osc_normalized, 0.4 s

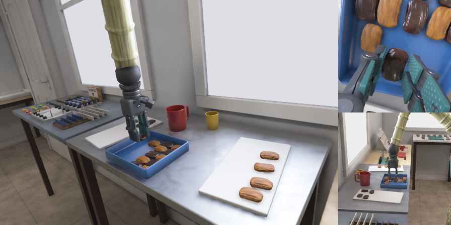R 630 -92 70, 1 1 -100, -100 2 -1, 35. Base. Camera 193 -710 391, 67 68 -32, 68 -73 -12

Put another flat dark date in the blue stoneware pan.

[-0.028, -0.099, -0.029, -0.006, -0.001, 0.035, 0.40, 0.000, 0.000, 0.000]
